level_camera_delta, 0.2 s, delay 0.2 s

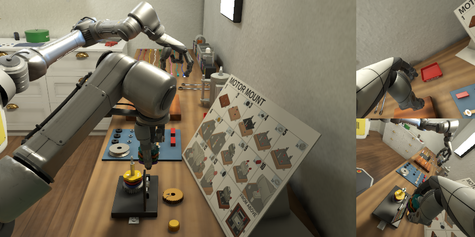R -65 386 663, 0 100 2, -4 -2 100, 41, tips 14 21 134, 26 78 135, 7 79 135, -11 45 61. L -3 331 1174, 2 100 0, -98 2 -21, 63, tips 12 -11 134, 26 -90 135, 7 -91 135, -11 -43 71. Base. Camera 536, 1 40 92, 100 -2 0

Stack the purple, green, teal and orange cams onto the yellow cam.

R454506553500501501485t501512498i499494499m500495499r500502499 L500500500500500500501t500500500i500500500m500499500r500500499 B500500500
